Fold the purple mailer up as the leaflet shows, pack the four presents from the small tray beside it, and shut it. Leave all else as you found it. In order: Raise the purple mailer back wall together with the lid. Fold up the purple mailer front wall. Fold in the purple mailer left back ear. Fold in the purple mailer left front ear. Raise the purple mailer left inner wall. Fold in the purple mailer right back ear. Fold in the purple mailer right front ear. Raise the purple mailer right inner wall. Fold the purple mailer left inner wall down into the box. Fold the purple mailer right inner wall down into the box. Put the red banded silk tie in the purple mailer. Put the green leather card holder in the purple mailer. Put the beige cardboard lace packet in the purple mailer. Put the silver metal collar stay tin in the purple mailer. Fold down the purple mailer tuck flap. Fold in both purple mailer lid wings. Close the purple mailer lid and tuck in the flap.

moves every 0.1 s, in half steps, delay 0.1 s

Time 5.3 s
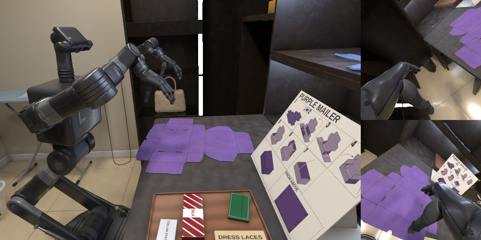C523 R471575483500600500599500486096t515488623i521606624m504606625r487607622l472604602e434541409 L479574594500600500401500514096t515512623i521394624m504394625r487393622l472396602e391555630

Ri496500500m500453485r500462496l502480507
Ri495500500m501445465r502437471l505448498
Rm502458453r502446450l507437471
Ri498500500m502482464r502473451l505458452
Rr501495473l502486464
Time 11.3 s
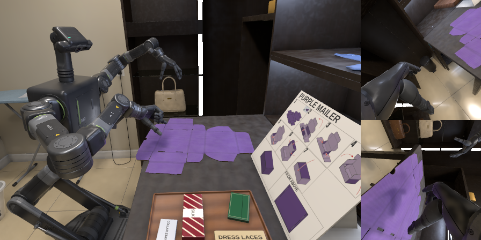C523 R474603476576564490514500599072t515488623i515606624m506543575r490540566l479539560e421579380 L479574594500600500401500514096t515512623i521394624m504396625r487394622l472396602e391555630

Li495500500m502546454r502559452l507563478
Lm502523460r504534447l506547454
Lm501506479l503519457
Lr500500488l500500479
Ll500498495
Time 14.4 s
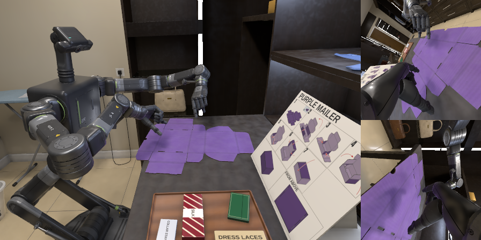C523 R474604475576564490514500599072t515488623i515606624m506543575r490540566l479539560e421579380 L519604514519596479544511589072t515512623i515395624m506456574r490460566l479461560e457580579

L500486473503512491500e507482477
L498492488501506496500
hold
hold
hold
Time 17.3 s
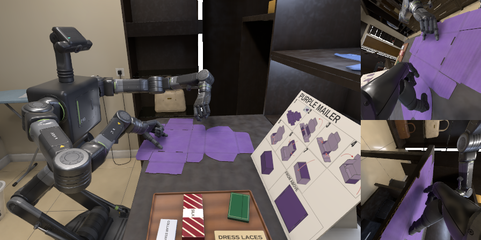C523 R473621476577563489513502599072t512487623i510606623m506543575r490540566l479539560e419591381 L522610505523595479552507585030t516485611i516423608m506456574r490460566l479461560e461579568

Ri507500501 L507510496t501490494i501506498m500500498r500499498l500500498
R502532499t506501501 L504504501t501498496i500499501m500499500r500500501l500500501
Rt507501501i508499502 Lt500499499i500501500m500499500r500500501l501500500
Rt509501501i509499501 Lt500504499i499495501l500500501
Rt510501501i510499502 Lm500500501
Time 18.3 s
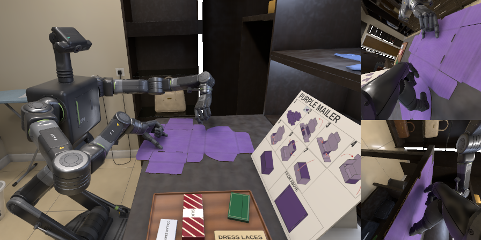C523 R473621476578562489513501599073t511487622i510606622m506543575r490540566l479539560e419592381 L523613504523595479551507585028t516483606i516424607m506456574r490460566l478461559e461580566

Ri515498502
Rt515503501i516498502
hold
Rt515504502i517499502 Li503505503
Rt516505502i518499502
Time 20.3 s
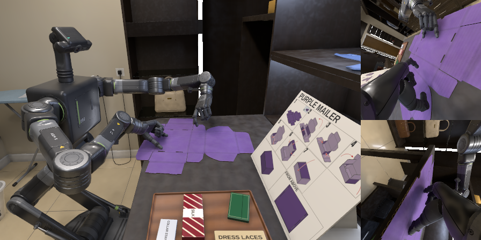C523 R473621476578562488513502599073t514487623i512606623m506543575r490540566l479539560e419592381 L524613504523595479552507585046t516483606i525387610m506456574r490460566l478461559e461580565

Li500495499
Rt518507502 Li500496499
Rt519507502i520494503 Li500496499
Rt520507502i520493503 Li501496499
Rt519507501i520492503
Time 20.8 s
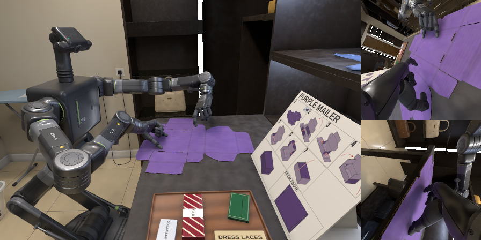C523 R473621476578562489513502599073t515487623i512606623m506543575r490540566l479539560e419592381 L524613504523595479551507585050t516483606i525378608m506456574r490460566l478461559e461580565

Rt518508502i520490504 Li500497499
Rt517508502i519489504 Li500497499
Rt518509502i519488504 Li500497499
Ri519487504 Li500497499
Ri518486504 Li500497499
Ri518485504
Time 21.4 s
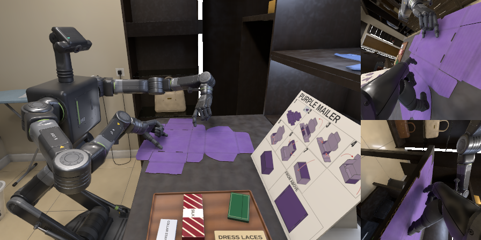C523 R473621476578562489513502599073t515486622i512605623m506543575r490540566l479539560e419592381 L524613504523595479552507585054t516483606i525371605m506456574r490460566l478461559e461580565

Rt518510502 Li500497499
Li500497499
Rt518511503
Li501497499
Rt517512503 Li501497499
Li501497498
Rt517512503 Li500496498
Li500496497
Rt517513503 L502510499
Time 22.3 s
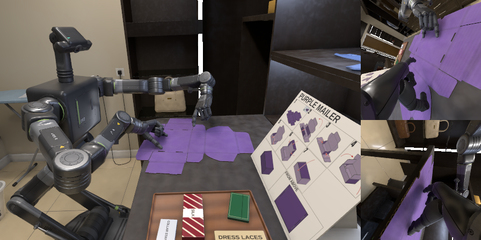C523 R473621476578562489513502599073t515486623i512605623m506543575r490540566l479539560e419592381 L524613504523595479552507585058t516483606i526362602m506456574r490460566l478461559e461580565

Ri518485505 L501538497i500496496
L501560497i500497497
L502552499
L504528499i500498499
Rt517513503 L502516499
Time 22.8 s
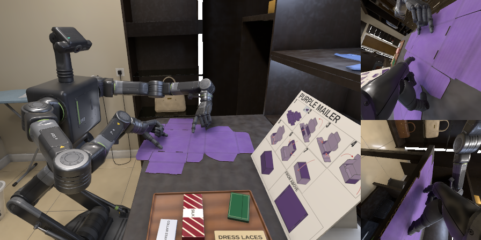C523 R473621476578562489513502599073t515487623i512605623m506543575r490540566l479539560e419592381 L524622504523595479551507585061t516483606i526358598m506456574r490460566l478461559e461585565

Rt517514503i518485504 L499514498
L498508494i500500499
L494506487i500498498e501498502
L492506484i500499499
L493506485i500501500
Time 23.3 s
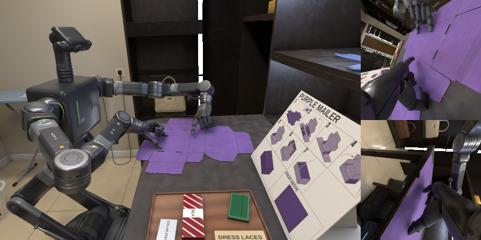C523 R473620476578562489513502599073t515487623i512605623m506543575r490540566l479539560e419592381 L523623502523595479552506585062t516482606i527355595m506456574r490460566l478461559e460585565

L492506484i500501501
Rt517515503 L490506482i500501501
L489506480
L490502482
Rt517516504 L489492487
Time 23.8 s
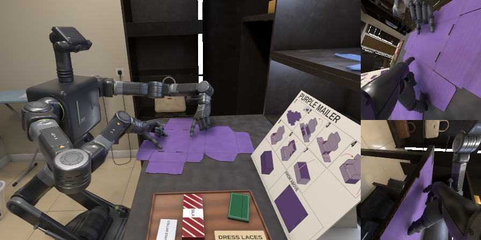C523 R473620476578562489513502599073t515486623i512605623m506543575r490540566l479539560e419592381 L521623499524595479551506586063t513484607i527356597m506456574r490460566l478461559e460586565

L489482493
L488474496
Rt517516504 L486470496499500498500
L482470495499500490500
L478470497498500480500
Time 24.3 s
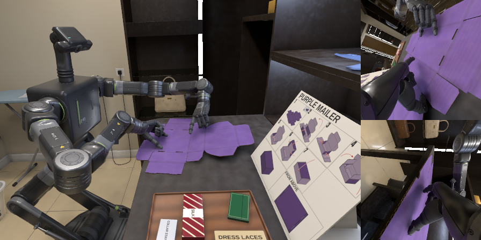C523 R473621476578562489513501599072t515487623i512605623m506543575r490540566l479539560e419592381 L520619498525595479552506585065t511486609i527357597m506456574r490460566l478461559e460585567

Rt516516504 L472472499496500474500
L470474499495500472500
L468476498495500472500e479502559
Rt516517503 L466480499496500474500e477500558
L464484499496500474500
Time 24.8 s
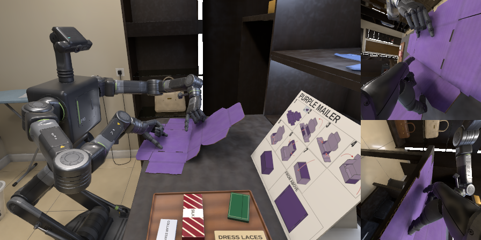C523 R473621476578562489513502599072t515487623i512605623m506543575r490540566l479539560e419591381 L516612499546585476552496585065t511487609i527357597m506456574r490460566l478461559e456585579

L470494499496500482500
R501538496 L494506496499500504500
L524514496504500526500
L537522496506500538500
Rt517516503 L534526501506500538500
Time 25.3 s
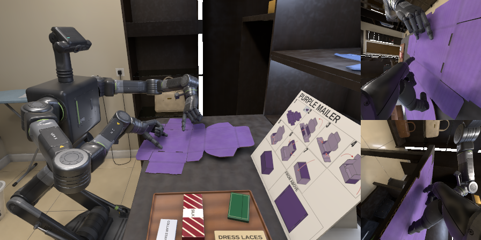C523 R473620476578562488513502599072t515488623i512606623m506543575r490540566l479539560e419592381 L515613498545586476552496585061t516483606i527357597m506456574r490460566l478461559e455586583

L533526510504500532500
L530520520504500526500
L529516531504500518500
L528514535501500510500
L525528530
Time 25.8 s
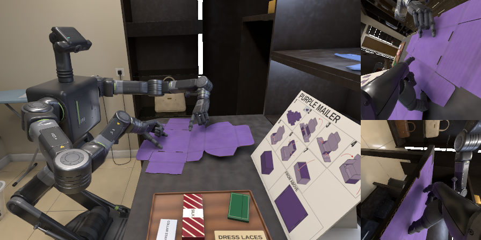C523 R473620476578562488513502599072t515488623i512606623m506543575r490540566l479539560e419592381 L521618503524595479552506585061t516483606i527357597m506456574r490460566l478461559e460584569

Rt517514503 L518534515
Rt517513503 L510526505
Rt517512503
L503502501
Rt517511502
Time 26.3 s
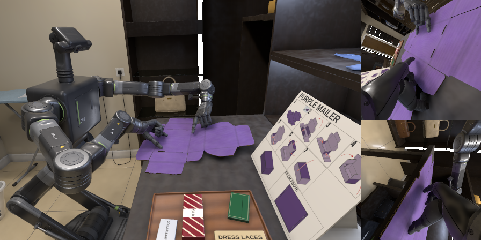C523 R473621476578562488513502599072t515488623i512605623m506543575r490540566l479539560e419592381 L524623506523595479552507585061t516483606i527357597m506456574r490460566l478461559e460585566

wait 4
Rt517511502
hold
Rt517510502
L501500497
L496500489
L493500477
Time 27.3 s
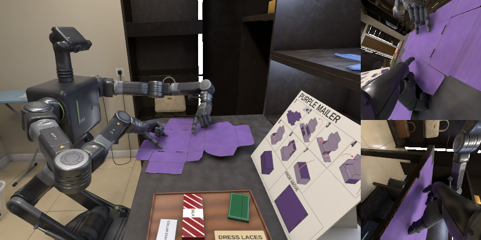C523 R473620476578562489513502599072t515487623i512605623m506543575r490540566l479539560e419592381 L524623506523595479552506585061t516483606i527357597m506456574r490460566l478461559e460585566

L491502471
L490502470e501498497
Rt516510502 L489502472
Rt515510502 L490496476
L493484485494500502500
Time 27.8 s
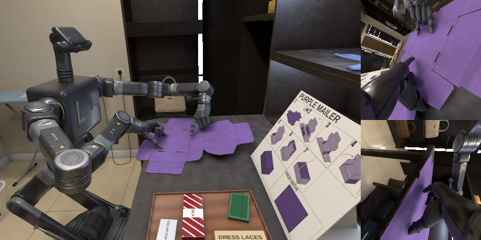C523 R473620476578562489513502599072t515487623i512605623m506543575r490540566l479539560e419592381 L521623499523595479552506585061t516483606i527357597m506456574r490460566l478461559e460585566

L494472494489502499500
Rt514510502 L492466502491502490500
L486466502493500479500
Rt513509502 L482468504495496472500
Rt513509503 L478470503494496468500
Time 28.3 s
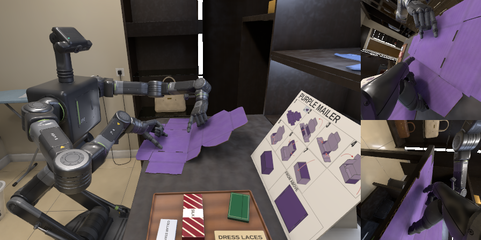C523 R473621476578562489513502599072t514487622i512605623m506543575r490540566l479539560e419592381 L519617497529592473553508584062t517483607i527357597m506456574r490460566l478461559e459586571

L474474504493496466500
Rt511509502 L472476505493496465500
L468480506492498463500e467506566
Rt511509502 L468484504492498463500e466504562
L464488506492498463500
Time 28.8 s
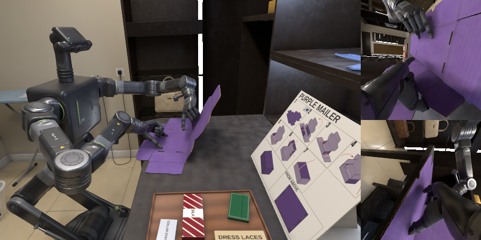C523 R473621476578562489513501599072t514487622i512605623m506543575r490540566l479539560e419592381 L513611498556577470551497586062t517484608i527357597m506456574r490460566l478461559e452588588

Rt510509502 L464492506492498463500
L462496506494498462500
Rt509508502 L468500504496500468500
L492500501500500494500
Rt509506502 L518498496504500520500
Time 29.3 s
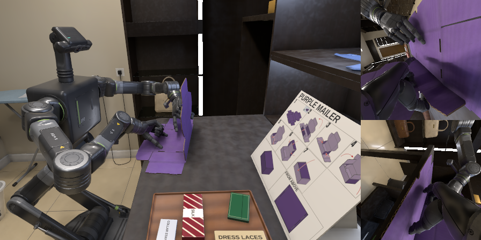C523 R473621476578562489513501599071t513489623i512605623m506543575r490540566l479539560e419592381 L505609499577554466547487587063t517484608i527357597m506456574r490460566l478461559e443591601

L532498494507500534500
L534500495507502535500
Rt508506501 L534504495509502535500
L534508495510502537500
Rt508505501 L532512494509502535500
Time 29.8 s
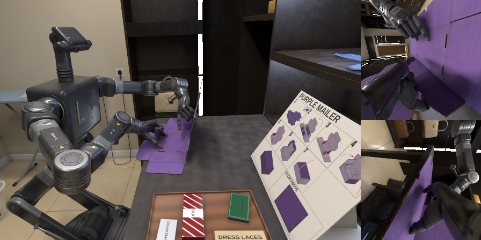C523 R473621476578562489513500599071t512488623i512604623m506543575r490540566l479539560e419592381 L511609499563571468550495586062t517484607i527357597m506456574r490460566l478461559e450589592

L530514496509502535500
Rt508503501 L531518498509504535500
Rt508502500 L530518509508504531500
L529512543504502520500e511484482
L528502579504498511500e497482518
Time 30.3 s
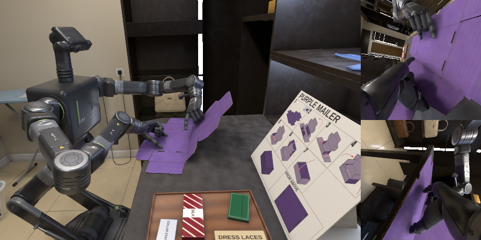C523 R473621476578562489514500599070t512490623i512605623m506543575r490540566l479539560e419592381 L517614498538588471553505585062t517483607i527357597m506456574r490460566l478461559e457587578

Rt507503501 L521494603505488509500
L513492605508480512500
L511488606511474513500
L511488606511474515500
L511490606511474515500
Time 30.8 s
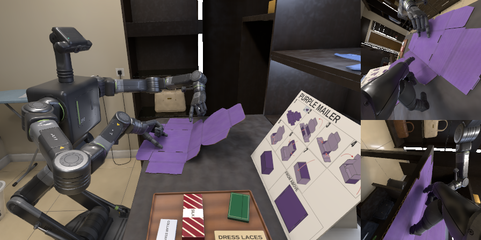C523 R473621476578562489513500599070t511489622i512604623m506543575r490540566l479539560e419592381 L521612522531593480542505590061t516483606i527357597m506456574r490460566l478461559e454583587

L512494601512474517500e483478531
L513498586513472519500e491476518
L514502567513472521500e499478504
Re511494507 L515510546514472523500
Rt508504501 L516514529512474523500
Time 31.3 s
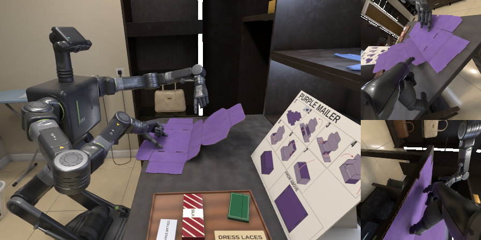C523 R473621476578562489513500599070t511489622i512604623m506543575r490540566l479539560e419592381 L523611546519598496519501598061t516483606i527357597m506456574r490460566l478461559e451578593

L516518511512474523500
L516520499513472521500
Rt508503501 L518522473511468515500
L517522456509468508500
L512516465505480503500
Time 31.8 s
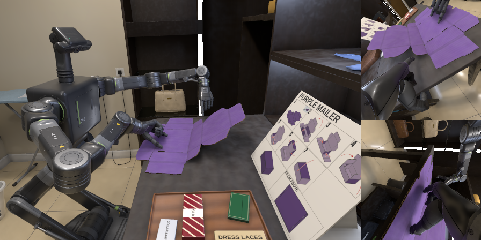C523 R473621476578562489513500599070t511489622i512604623m506543575r490540566l479539560e419591381 L526615549500600508495492600061t516483606i527357597m506456574r490460566l478461559e455576586

L506506485
hold
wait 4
Rt509503501
hold
L501502496
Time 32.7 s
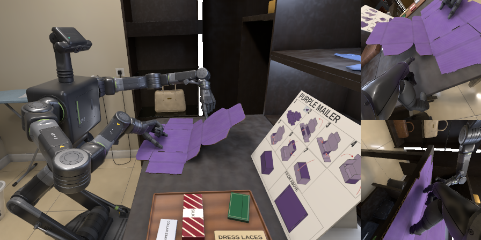C523 R473621476578562489513500599070t511489622i512604623m506543575r490540566l479539560e419591381 L527617545499599510486490599061t516483606i527357597m506456574r490460566l478461559e455577585

L499506477
L495514453497500499500
L494518437496502499500
L493518435494502500500
L493516439494502500500e506508485
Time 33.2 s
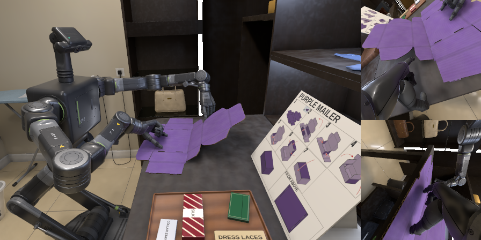C523 R473621476578562489513500599070t512489622i512604623m506543575r490540566l479539560e419591381 L525619537499600509487491599061t516483606i527357597m506456574r490460566l478461559e456579584

L492516444494504500500e504508488
L491510461487514500500e503510491
L489504480481524500500i500499499
L485490494477528499500i501498497
L477486495477528501500i503497495
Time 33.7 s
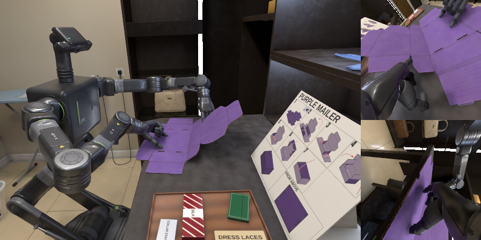C523 R473621476578562489513500599070t512489622i512604623m506543575r490540566l479539560e419591381 L523622525500600499495501600061t516483606i525357598m506456574r490460566l478461559e456582581

Rt509503501 L468482494484524501500i505497495
L463480489492518501500i506497496
L458480486496518499500i506497496
L456484487498518501500i505497497
L455496498502512499500i503499498
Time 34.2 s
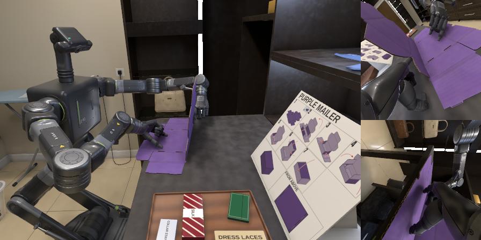C523 R473621476578562490513500599070t512489622i512604624m506543575r490540566l479539560e419591381 L515618523498599487514513598062t516483606i528356595m506456574r490460566l478461559e455584585

L453506505508508499500i502500500
L458510507516504497500i501501502
L465508507520502498500i502502503
L478506505516502497500i503504504
Li505503503
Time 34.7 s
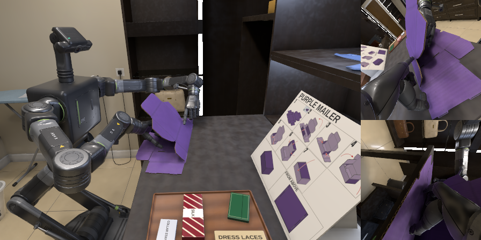C523 R473621476578562489513500599070t512489622i512604623m506543575r490540566l479539560e419591381 L504618524500600496519504598062t516483606i525355596m506456574r490460566l478461559e451584591

Li509503503
Li509505504
Li509505505
Li509506506
hold
Li509504505
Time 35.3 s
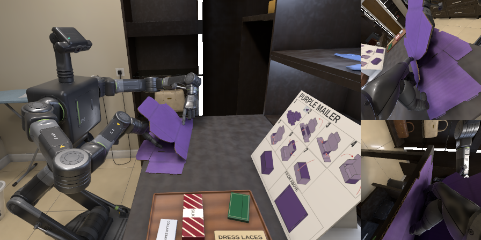C523 R473621476578562489513500599070t512489622i512604623m506543575r490540566l479539560e419591381 L504618524500600498518502598061t516483606i524356596m506456574r490460566l478461559e451584592

Li509504505
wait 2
Li509505505
Li509503503
Li509502501
Li510500499
Li510500498
Li509502501
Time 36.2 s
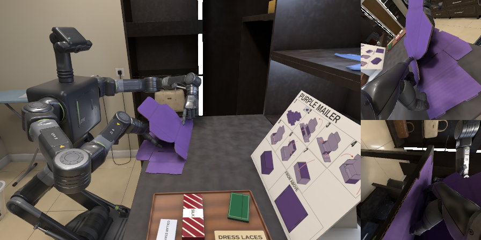C523 R473621476578562490513500599070t512489622i512604623m506543575r490540566l479539560e419591381 L504618524500600498518502598062t516483606i525355595m506456574r490460566l478461559e451584592

L500504500i509503503
L516500497494504502500i509505506
L535496493482504504500i509504505e513500475
L550494492482500504500i507504505
L557496494490494501500i501503504
Rt509503501 L554508503497484499500i494502503
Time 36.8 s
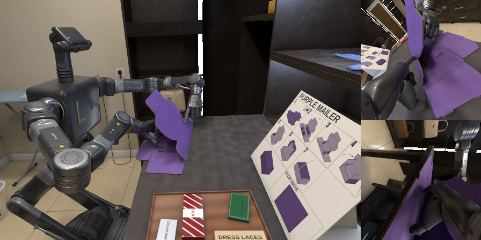C523 R473621476578562489513500599070t512489622i512604623m506543575r490540566l479539560e419591381 L509617523498599489518511598061t516483606i533358598m506456574r490460566l478461559e453584588

L550516517504476499500i491497497
L538510544510478499500i491496495
L529498568512482498500i497496495
Rt510503501 L516484587514484498500i502496495
L505474591515484499500i503496495
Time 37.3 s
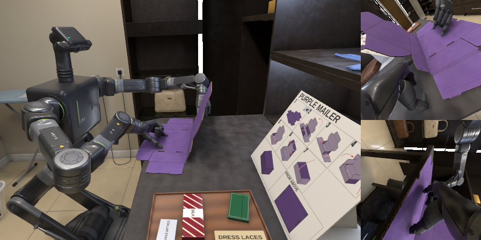C523 R473621476578562489513500599070t512489622i512604623m506543575r490540566l479539560e419591381 L520619531500600492503508600061t516483606i523357598m506456574r490460566l478461559e454583586

L494466590515484501500e474470550
L489466583513484502500i501500499e474470549
L493476555509488501500
Li500502502
Li500502503
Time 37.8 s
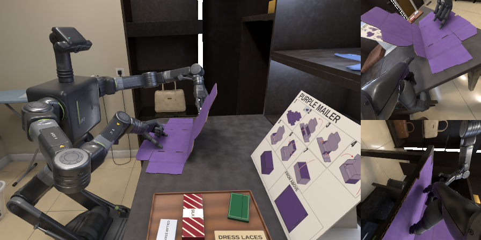C523 R473621476578562489513500599070t512489622i512604623m506543575r490540566l479539560e419591381 L518611552500600503489497599062t516483606i527355594m506456574r490460566l478461559e448577597

hold
hold
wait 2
L503502497
Rt509503501
hold
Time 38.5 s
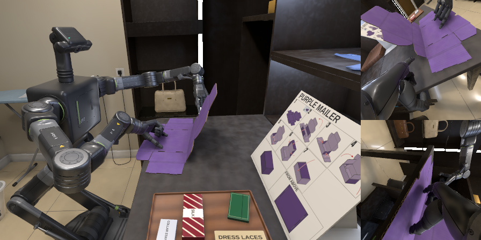C523 R473621476578562489513500599070t512489622i512604623m506543575r490540566l479539560e419591381 L518611552500600503489497599061t516483606i527356597m506456574r490460566l478461559e448577597

hold
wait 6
R502518493 L468494485497486499500i496511511
R502500493 L433486469493472498500i489552528
R505488490492502513500 L407482461491464497500i489555520
R507484483494500521500t503501501 L400478457491462497500i494544505
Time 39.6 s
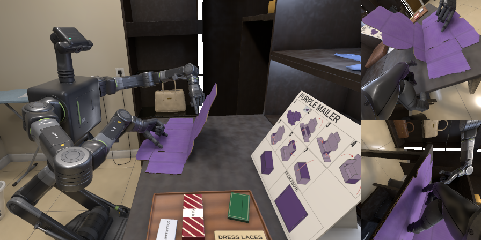C523 R474619476577563489514501599068t519491623i519604624m506543575r490540566l479539560e420590381 L511610548500600501477499597046t516483606i518386619m506456574r490460566l478461559e443578604

R514486472497500528500t496497500i510488503 L398480451491462497500i499521488
R520490466499502536500t495497500i506491502 L404484449491462499500t500499500i501511491e440486549
R526492464502502539500t495497499i502494501 L414496444494460500500t500494499i500506502m500500498r500500499l501500499
R529490465504500539500i499495501 L423502439496460499500t500501500i500501496m500501500r500500501l501500500
R529488467506500538500t499499500i497498500 L431512432496460499500t500499500i500501498r500499500
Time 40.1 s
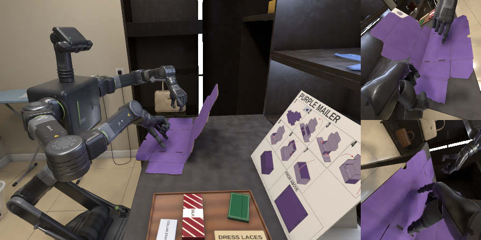C523 R478616470557582490514503599065t516488623i530592627m506543575r490540566l479539560e420580379 L487607536504600496446506584026t516480606i516422615m506456574r490460565l479461559e428576618

R529484467506502538500i492508498 L437514430498460501500t500494499i501507495m500500498r500499498l500500499
R527486468508502537500i490513497 L438518428498460501500t500502500i500498498m500499500r500500501l500500501
R525490469508500537500i492512497 L441518429500460500500t500501500i500498499r500500501l500500501
R525502469508500537500i493507498 L442522426500460500500t500504501i500499498m500500502
R524516469506500536500 L444522426500460500500t500502500i500501498
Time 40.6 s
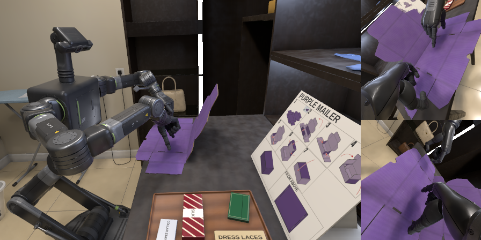C523 R484614462527596495513501599072t515488623i519604624m506543575r490540566l479539560e421576380 L472611518506600496421507560026t516481606i516422609m506456574r490460566l479461560e434577613

R516526478502500525500 L446526425499458503500t500502500e585510399
R505528490497500511500 L446528425499458503500e584510378
R497526499492500502500 L448528424500460500500
R496524501492500501500 L448530424502462499500e567514350
R496522501 L464522447500472500500e542504390
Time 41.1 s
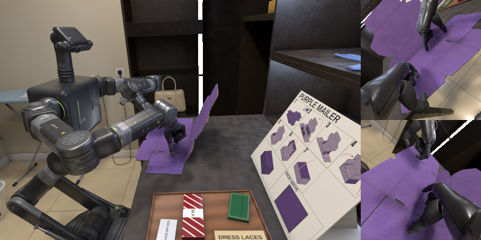C523 R486619459513599495513503599073t515488623i514606623m506543575r490540566l479539560e424578384 L459618499507600498405507529027t516483606i516424607m506456575r490459566l479461560e454580587

Re503498501
Ri502498501 L500502500500496500500
Ri503496502
hold
Ri503497501
